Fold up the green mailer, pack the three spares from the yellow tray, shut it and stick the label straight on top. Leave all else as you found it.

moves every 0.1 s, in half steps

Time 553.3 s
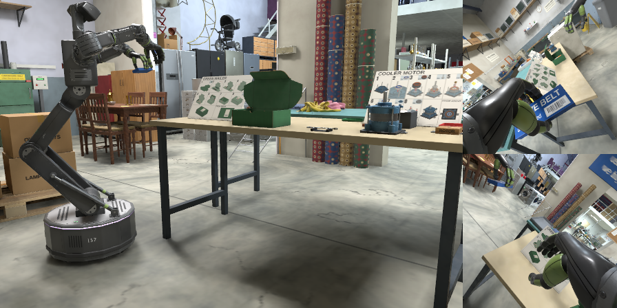C510 R396465750511594532530466589051t515514625i521579625m504579625r488580622l472582609e347450653 L352465861530594484417534544049t516489624i520424625m505424626r487425622l472427609e248450902

B508456513
Lt498481498 B509453513
B509450514
B509447515
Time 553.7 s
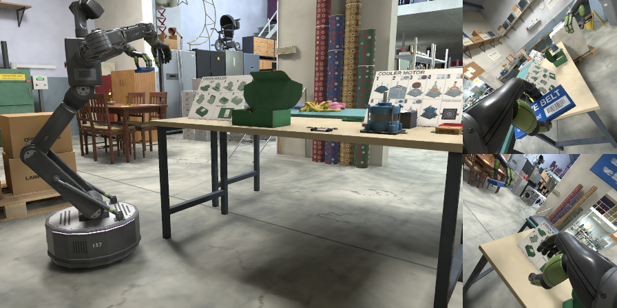C510 R407465738510594533527466590051t515514625i521579625m504579625r488580622l472582609e362450638 L358465848531594485416534541049t515489625i520424625m505424626r487425622l472427609e254450883

B510444516
B511442517
B511440518
B511438518
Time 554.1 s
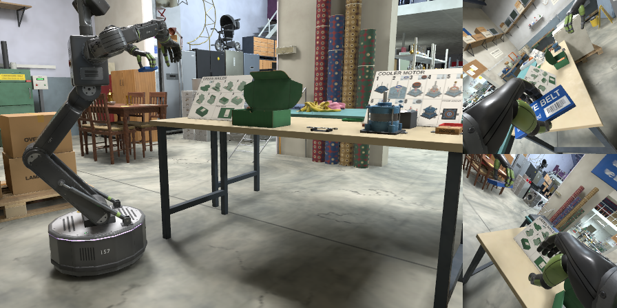C510 R424465721508594533521466592051t515514625i521579625m504579625r488580622l472582609e383450620 L369465828532594487413534536049t515489625i520424625m505424626r487425622l472427609e262450859

B512435518
B512434518
B512434519
B513432520
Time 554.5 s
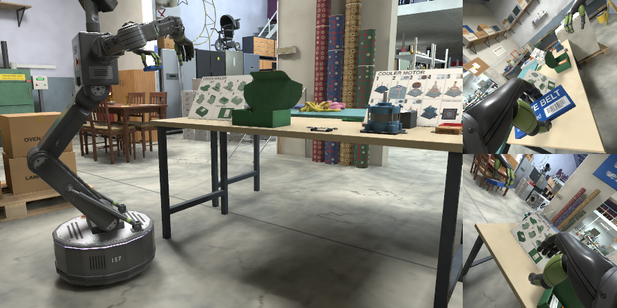C510 R443465704506594534516466593051t515514625i521579625m504579625r488580622l472582609e407450601 L382465807532594489411534531049t515489625i520424625m505424626r487425622l472427609e273450833

B513431520
B513431520
B513431520
B513430520
